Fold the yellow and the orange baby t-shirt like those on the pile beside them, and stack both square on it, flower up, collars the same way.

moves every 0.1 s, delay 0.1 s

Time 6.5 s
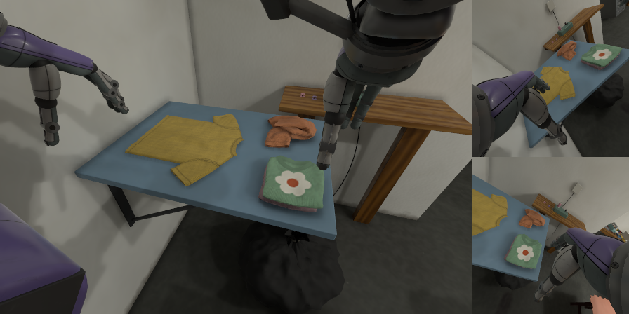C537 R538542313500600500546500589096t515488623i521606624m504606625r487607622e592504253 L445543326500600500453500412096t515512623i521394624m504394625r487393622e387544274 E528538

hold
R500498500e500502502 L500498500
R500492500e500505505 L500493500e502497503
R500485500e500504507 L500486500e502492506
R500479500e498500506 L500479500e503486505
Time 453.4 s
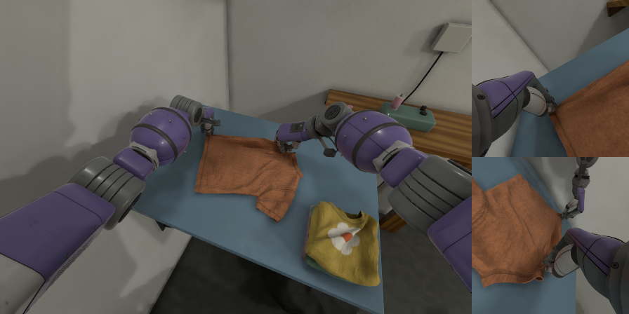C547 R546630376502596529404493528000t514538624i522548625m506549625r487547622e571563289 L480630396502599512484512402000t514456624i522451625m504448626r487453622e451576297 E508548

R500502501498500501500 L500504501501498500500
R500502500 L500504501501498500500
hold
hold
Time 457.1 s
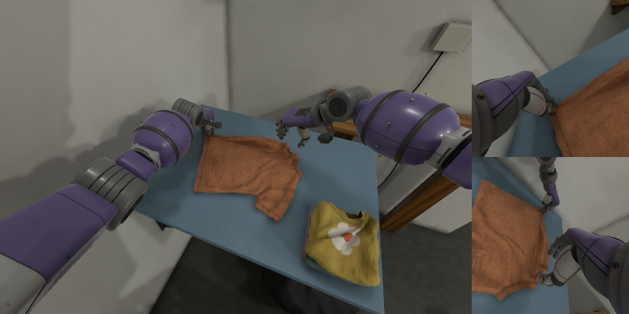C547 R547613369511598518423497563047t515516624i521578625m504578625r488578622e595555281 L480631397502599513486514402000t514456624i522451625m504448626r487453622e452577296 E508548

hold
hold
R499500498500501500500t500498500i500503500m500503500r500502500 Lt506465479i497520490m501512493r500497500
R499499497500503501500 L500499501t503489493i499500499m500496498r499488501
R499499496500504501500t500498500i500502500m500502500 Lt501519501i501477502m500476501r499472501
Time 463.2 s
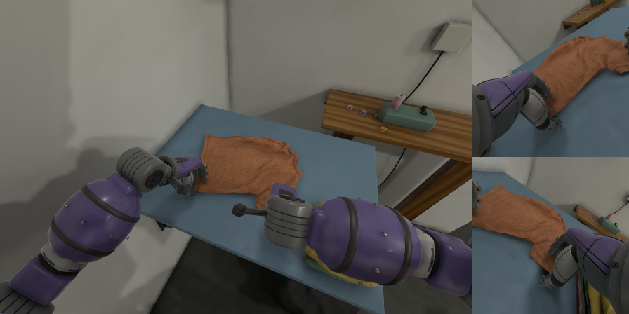C547 R528628316493600506535497593052t515513624i521580625m504580625r488581622e594580265 L477628336510599500466504406052t515487624i521420625m504419625r487419621e423600253 E508548

hold
hold
L500499500500500500500
L500500500
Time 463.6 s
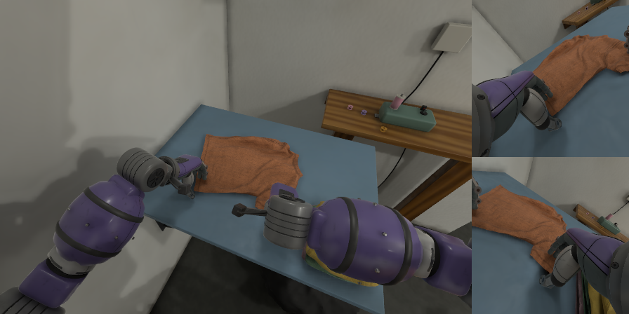C547 R528628315493600506535497593052t515513624i521580625m504580625r488581622e594580265 L477628336509600500466503406052t515487624i521420625m504419625r487419621e424600253 E508548

R500502500 L500502500
R501505500 L500504500
R501507500500500499500 L500507500
R501508500 L501509500500500501500
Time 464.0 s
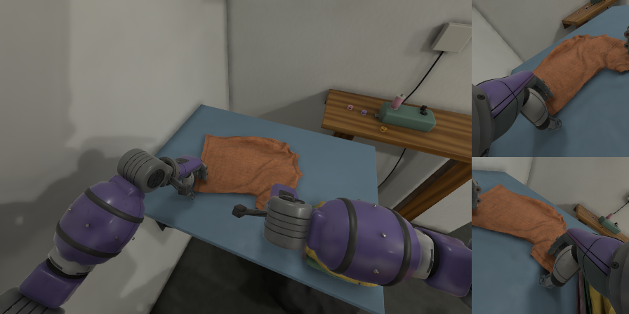C547 R528630315494600506536497593052t515513624i521580625m504580625r488581622e594580264 L477630336509600500466503406052t515487624i521420625m504419625r487419621e424600252 E508548

R500509500 L501509500
R500509500 L501509500
R500508501499500499500 L500508499
R500506501e498499502 L500507499501500501500
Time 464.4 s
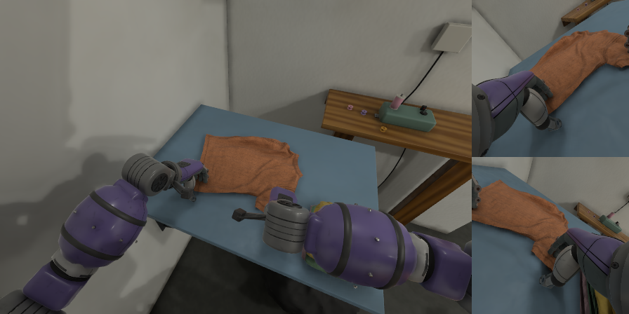C547 R528633316494600506535497593052t515513624i521580625m504580625r488581622e594581264 L477633336508600500466503406052t515487624i521420625m504419625r487419621e425601251 E508548

R500504500e499498502 L500504500
L500501500500500500500
L500500500
hold
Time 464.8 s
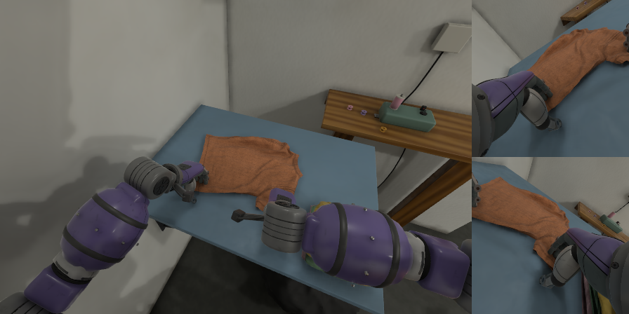C547 R528634316495600505535497593052t515513624i521580625m504580625r488581622e593581264 L477635336508600501466503406052t515487624i521420625m504419625r487419621e425601251 E508548

Rt500502500i500498500m500499500r500498500 Lt500498500i500502500m500501500r500501500
R500500501t500505500i500495500m500495500r500495500 L501500501t500494500i500505500m500505500r500505500
R501500502i500495500 L501500502
R501500502t500505500i500495500m500495500r500495500 L501500503t500495500i500505500m500504500r500505500
R501501502t500504500i500495500m500495500r500494500 Lt500496500i500505500m500504500r500505500
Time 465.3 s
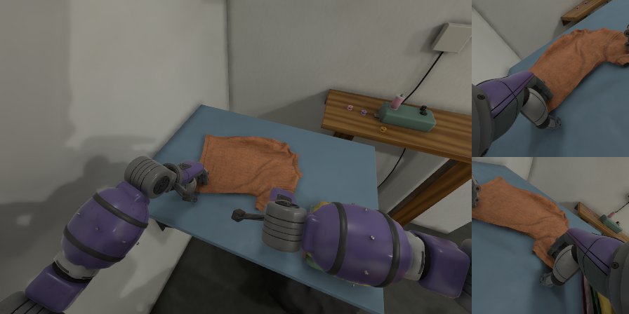C547 R528634316495600505535497593043t515518625i521576625m504576625r488577622e593581264 L477635337508600501466503406043t515482625i521424625m504423625r487424621e426601252 E508548

R501501503t500504500i500495500m500496500r500494500 L501501502t500496500m500504500
Rt500504500i500495500m500496500r500494500 L501501502t500496500i500504500m500504500r500504500
R501500502t500504500i500494500m500496501r500494500 L501500503t500496500i500504500m500504500r500504500
R501500502t500504500i500494500m500496501r500494500 L501500503t499496500i500504500m500504501r500504500
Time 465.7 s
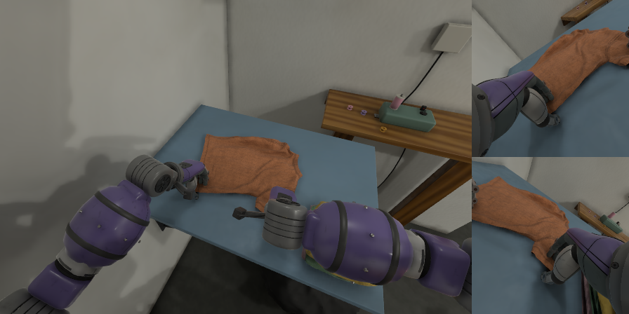C547 R529634317495600505535497593033t515522625i521570626m504571625r488570622e593581265 L478635338508600501466503406034t516478625i521429625m504428625r487429621e426601253 E508548

R501501503t500505500i500494500m500496500r500494500 L501500503t499495500i500504500m500504501r500504500
R501501502t500505500i500494500m500495500r500494500 L501500502t500495500i500504500m500504500r500504500
R501501502t500505500i500494500m500495500r500494500 L501501502t500495500i500504500m500505500r500504500
R501501502t500505500i500494500m500495500r500494500 L501501502t500495500i500504500m500505500r500504500
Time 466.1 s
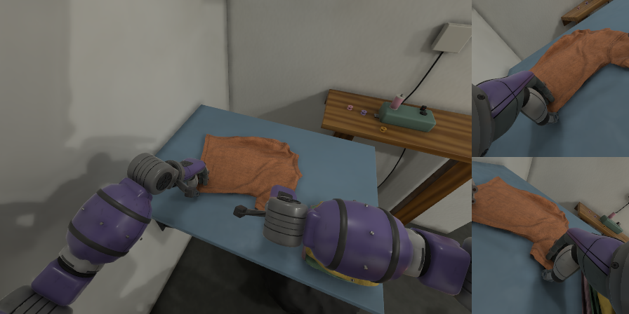C547 R529634318495600505535497593022t515528625i521563626m504566625r488562622e594581265 L478635339508600501466503406023t515472625i521434625m504433625r487434621e427601253 E508548

R501501503t500505500i500494500m500495500r500494500 L501501503t500495500i500505500m500505500r500504500
Rt500505500i500493500m500496501r500494499 Lt500495500i500505500m500505500r500504500
R500501502t499505500i500493500m500496501r500494499 L501501502t500495500i500505500m500505500r500504500
R500501502t499505500i500493499m500495500r500494500 L501501502t500495500i500505500m500505500r500504500
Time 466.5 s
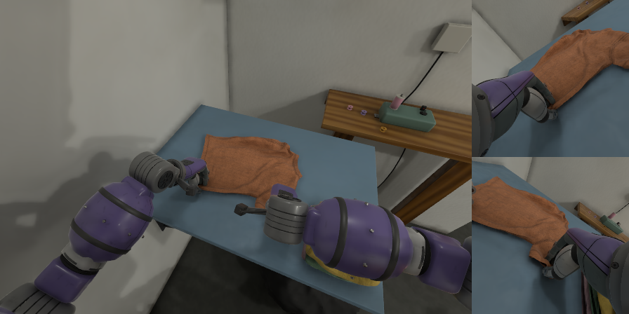C547 R530634319495600505535497593009t516533625i521556626m504560625r488555622e594580265 L478635340508600501466504406012t515466625i521440625m504439625r487439621e427601254 E508548

R501501502t500506500i500492499m500495500 L501501503t500495500i500505500m500505500r500504500
R501501502t500506500m500495500r500495500 Lt500495500i500505500m500504500r500504500
Rt500507499m500495500 L500501502t500495500i500505500m500504501r500504500
R500501501t500508499m500495500 L500501501t500494500i500506500m500504501r500504500
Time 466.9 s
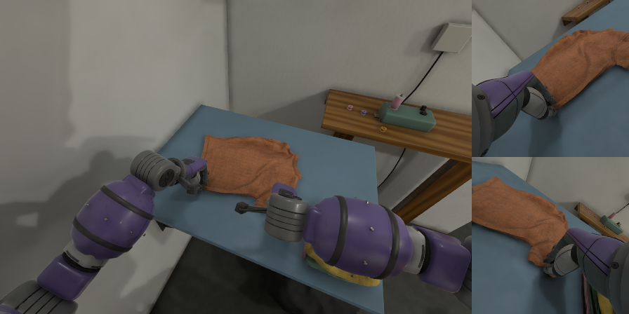C547 R530634320495600505535497593001t515536626i522550626m504554625r488548622e594580265 L479635341508600501466503406001t515461625i521445626m504444625r487444621e428601255 E508548

Rt501504499i499498499m500495500 Lt500493499i500506499m500505500r500504500
Rm500495500 Lt500492499i500507498m500506500r500504500
Rt501511497i499494498m500499499 Lt500496498i500505498m500504499r500504500
Rt503529489i498486494m500495497 Lt501481493i499511496m500504497r500505500
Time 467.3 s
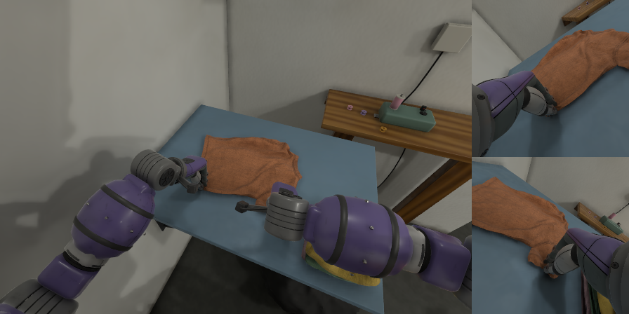C547 R530634320495600505535497593000t514535626i521549625m504549626r488547622e594580265 L479634341508600501466504406000t515461626i521448626m504448626r487449621e428601255 E508548

Rt506543478i497477489m501491494 Lt504462483i497521490m501510494
Rt507548472i497472485m501488493 L500501499t507449471i496529484m501515492
R498498499 L499498500
R497495498 L498495500499500500500
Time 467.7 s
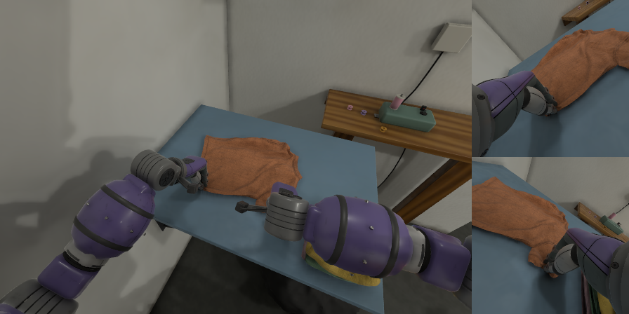C547 R530634320495600505535497593000t514539625i521550625m504550625r488547622e594580265 L479634341508600501466503406000t515459626i522447626m505448626r487453621e428601255 E508548

R496491498499500501500 L497491500
R495489498 L497489500499500501500
R495489497499500500500 L497489500
R495489497499500500500 L497489500498500501500
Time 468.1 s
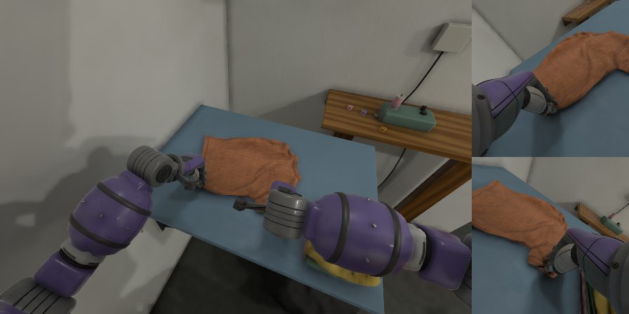C547 R528631319494600504536498593000t514539625i521550626m502549624r488547622e593580266 L478631341507600499466502406000t515458626i522447626m505448626r487453621e427600257 E508548

R496490498498500501500 L497490500
R497493498 L498492500
R498496499
Re500497503
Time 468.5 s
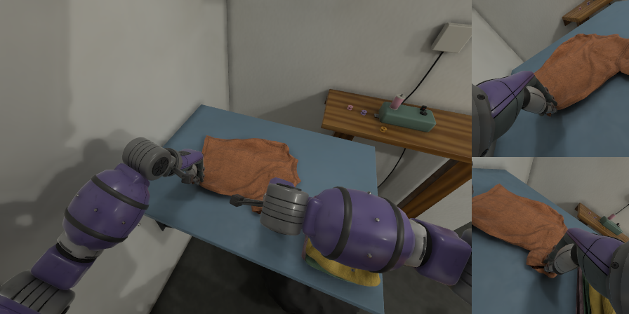C547 R527627318493600502535500593000t514539625i521550626m502549624r488547622e592579267 L477627340506600498466500406000t515458626i522447626m505448626r487453621e426599258 E508548

hold
hold
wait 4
L499500500
R498501499 L498501500499500500500
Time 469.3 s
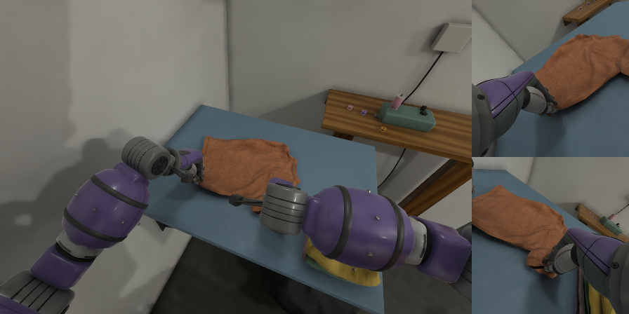C547 R526627318493600502535500593000t514539625i521550626m502549624r488547622e593578268 L477627340506600498466500406000t515458626i522447626m505448626r487453621e426599258 E508548

R496502498 L497501501
R494502497499500501500 L496502502499500500500
R493502497498501501500 L495502502499501501500
R492502497 L495502502498501501500
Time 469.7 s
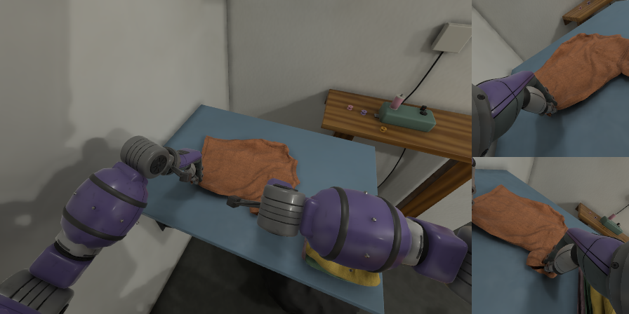C547 R525627317493600501536501593000t514539625i521550626m502549624r488547622e591579268 L475628341506600496465499406000t515458626i522447626m505448626r487453621e425599259 E508548

R492503497499500501500 L495502503
R491503496499500501500 L494503503498501500500
R490503496498501501500 L493503503498501501500
R489502496498501501500 L492502503498501501500
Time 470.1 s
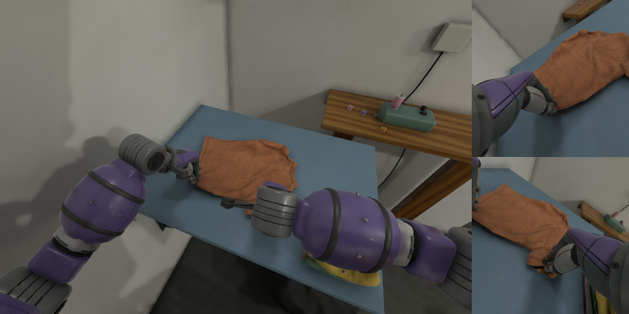C547 R521629315492600499536504593000t514539625i521550626m502549624r488547622e588581269 L473629342505600494464496407000t515458626i522447626m505448626r487453621e424598260 E508548

R489502496498501502500 L492502503498501501500
R489502495i496472484 L492502503498501501500
R488502495499500501500 L492502503
R488501495499500501500 L492501503499501501500
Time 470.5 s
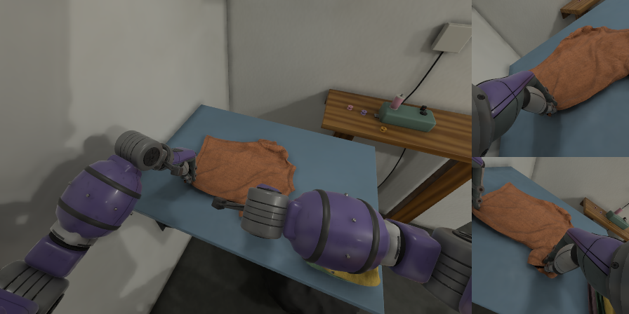C547 R516629314490599497537507593000t514540625i522551626m502549624r488547622e584583269 L470630343504600491463493407000t515458626i522447626m505448626r487453621e423596262 E508548

R487501496499501501500 L491501503
R487501496499501502500e490502504 L492501503499501501500
R488501496 L492501503
R489500497500501501500 L492501503500501501500
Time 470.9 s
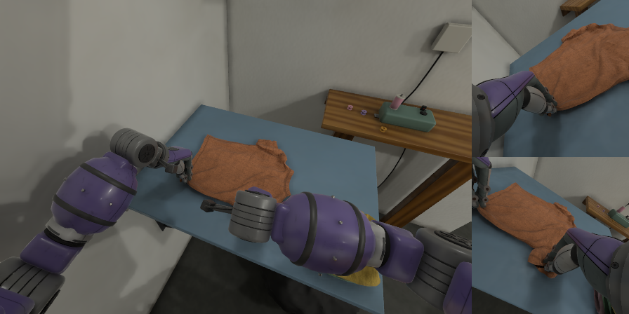C547 R511630312487599496538509592000t514540625i522551626m502549624r488547622e580584270 L466630344502599490462491408000t515458626i522447626m505448626r487453621e422595263 E508548

R490501497500502501500 L492501503500501501500
R490501497 L493500502
R490500497499501501500 L494500502499501500500
R491500497 L494500502
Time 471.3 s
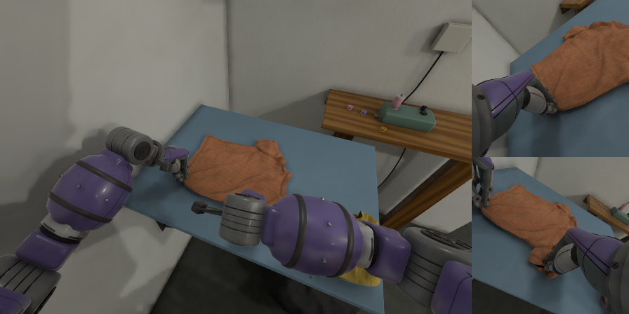C547 R507630310486599496539509591000t514540625i522551626m502549624r488547622e576586271 L463630345501599489461491408000t515458626i522447626m505448626r487453621e420594263 E508548

R492500497 L494500502499501501500
R493501498500500501500 L496500501
R494501498 L497500501
hold
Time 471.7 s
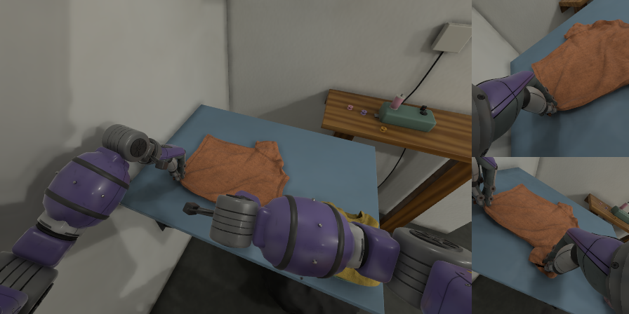C547 R503630309485599495540510591000t514540625i522551626m502549624r488547622e574587271 L461630346500599488460489409000t515458626i522447626m505448626r487453621e420593264 E508548

hold
hold
R500496502
R501491504
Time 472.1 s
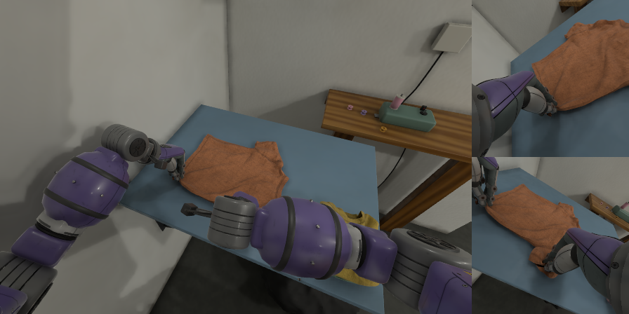C547 R503630309485599495540510591000t514540625i522551626m502549624r488547622e574587271 L460630346500599488460489409000t515458626i522447626m505448626r487453621e419593264 E508548

R502488506499500500500
R503488507
R503488508499499500500e503491507 L500499501
R503487510e504490508 L500498502499500500500
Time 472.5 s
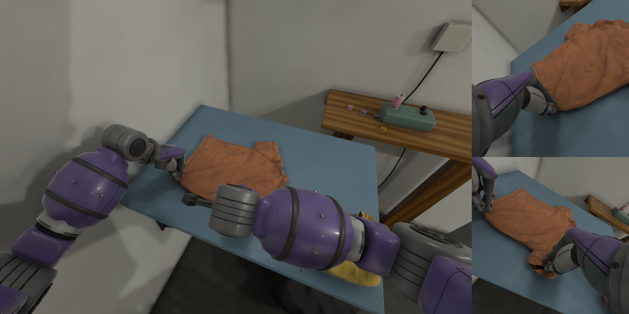C547 R504625312485599494539511591000t514540625i522551626m502549624r488547622e574584273 L460630346500599488460489409000t515458626i522447626m505448626r487453621e420593264 E508548

R504488512499499501500 L500497502
R505490513 L501497502499500501500
R506490514498500501500 L501495503499499501500
R507490517498500501500 L501496504
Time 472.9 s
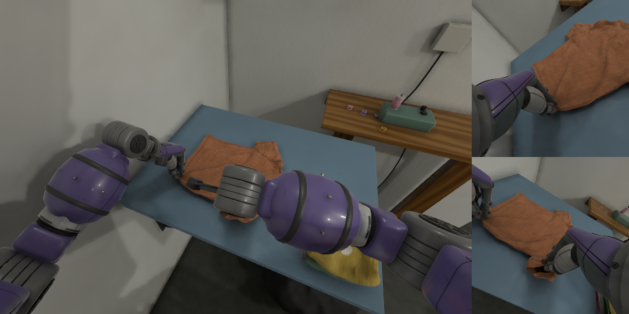C547 R506620317484598492538514591000t514540625i522551626m502549624r488547622e576581276 L461629347500599487460488409000t515458626i522447626m505448626r487453621e420593266 E508548

R508491519498499501500 L501497505498499500500
R509493521498499501500 L502498505498499501500
R509493522498499501500 L502498506498499501500
R509494523498500501500 L503499506498500501500
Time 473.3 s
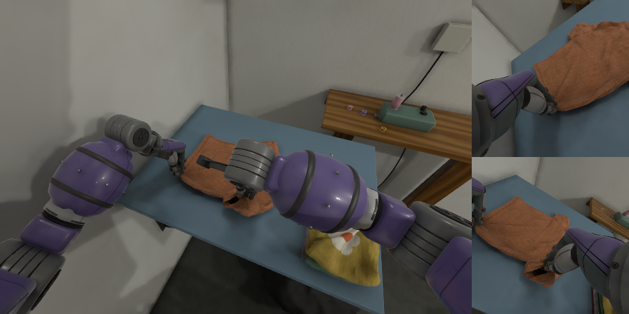C547 R509617326483598489537517591000t514540625i522551626m502549624r488547622e577578278 L461628349499599484462485409000t515458626i522447626m505448626r487453621e422592269 E508548

R510497523498500501500e503490507 L503498507498500501500
R509499523498500501500 L503499507498500501500
R510502522498500501500 L503499507498499501500
R509504522498500501500 L503499507498499501500
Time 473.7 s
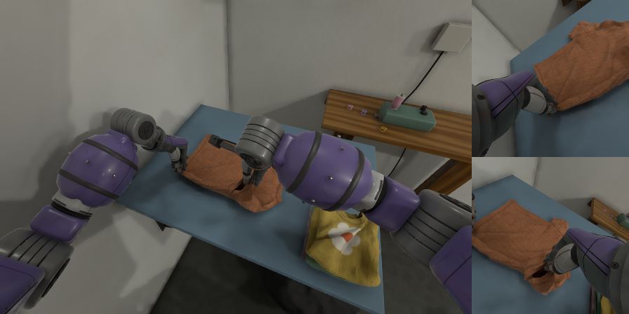C547 R513616335481597486537520591000t514540625i522551626m502549624r488547622e578574280 L462627352498598481462482409000t515458626i522447626m505448626r487453621e424590273 E508548

R509508521 L503500507498499501500
R508510521499500501500 L503501507498500501500
R508511519499500501500 L502501506
R508511518498500501500 L502502506499500500500
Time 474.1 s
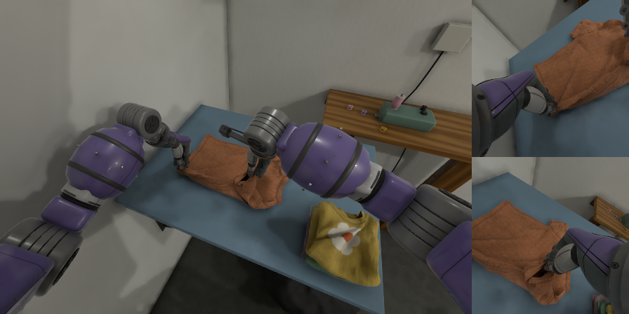C547 R516620344480597483536523590000t514540625i522551626m502549624r488547622e576573281 L463627354497598478463479410000t515458626i522447626m505448626r487453621e427589276 E508548

R506510516 L502503505499500500500
R505510515499500500500 L503503505499500501500
R505511513 L502504504499500501500
R505512511 L502503504
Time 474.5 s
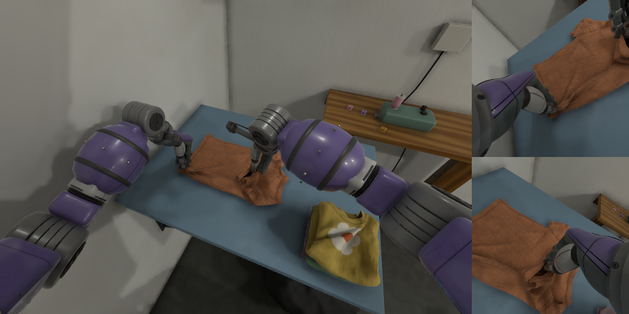C547 R519624350480596481536525590000t514540625i522551626m502549624r488547622e574573283 L464628356496597477463477410000t515458626i522447626m505448626r487453621e429589279 E508548

R504511509499500499500 L501504504499500500500
R503511508 L501504504
R503510507 L501504503
R502509506 L501502502
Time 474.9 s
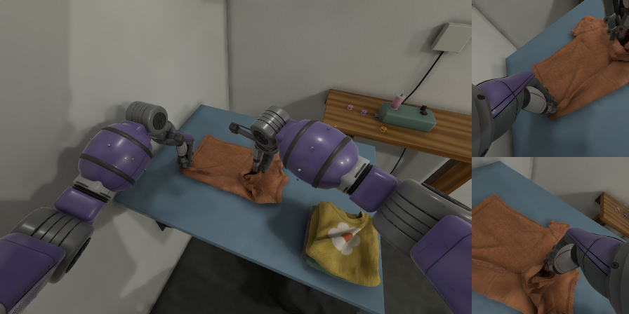C547 R520629353481596480536526589000t514540625i522551626m502549624r488547622e571573283 L465630358496597476463476410000t515458626i522447626m505448626r487453621e430588280 E508548

L501501501
R501501501
hold
hold
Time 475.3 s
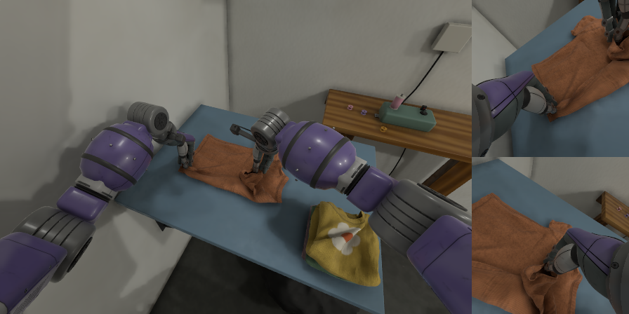C547 R521630354481596480536526590000t514540625i522551626m502549624r488547622e570573283 L465630358496597476463476410000t515458626i522447626m505448626r487453621e431588280 E508548

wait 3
R501501502
R502501504500499499500 L500501500
R502501505
R503501506 L500502500501500500500
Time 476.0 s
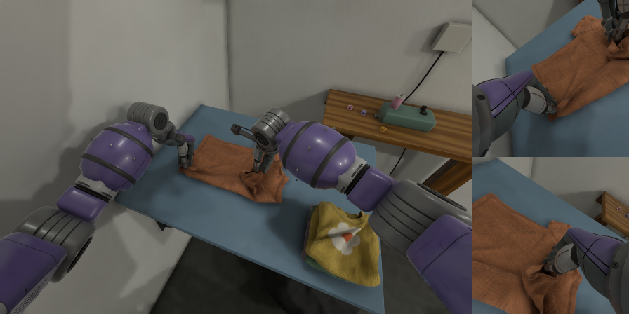C547 R521630355482596480536525590000t514540625i522551626m502549624r488547622e570573284 L465631358496597476463476410000t515458626i522447626m505448626r487453621e431588280 E508548

R503501505500500499500
R502500504 L500501500
R501500502501500499500e500496502
hold
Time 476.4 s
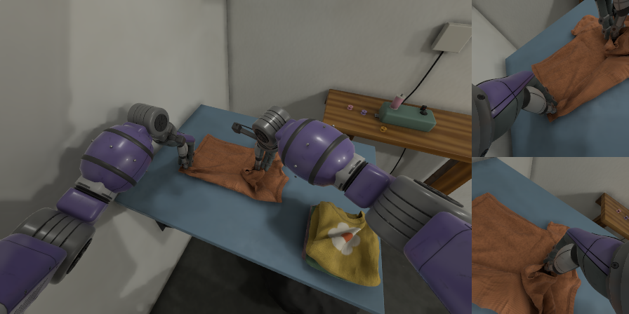C547 R522631357483596480536525590000t514540625i522551626m502549624r488547622e569572285 L465631358496597477463477410000t515458626i522447626m505448626r487453621e431588280 E508548

hold
L500501500
Rt507544473i495472485 Lt506453473m500515492
R500500501t505532483i497483491m502497496r499506501 L501500502t504467483i497519491m500507495r499494501
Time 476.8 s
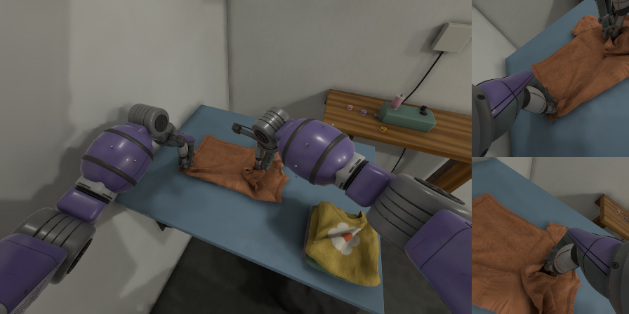C547 R523631357483597481536524590000t514540625i522551626m502549624r488547622e569572285 L465631358496597477463477410000t515458626i522447626m505448626r487453621e431589280 E508548

R501499503t502504496i499504499m501511500r499515501 L501500503501500499500t501496496i499497499m499491499r499485501
R501499504t501482499i499519500m500520501r499526502 L501500503t500518499i499483500m499481500r500475502
R501499503500500499500t501477500i499521500m501517501r500517500 L501500503t500523499i499480499m499484499r500483500
R500499503t501477501i499520499m501516501r501509499 L502500503t500524500i499482499m500486500r501491499
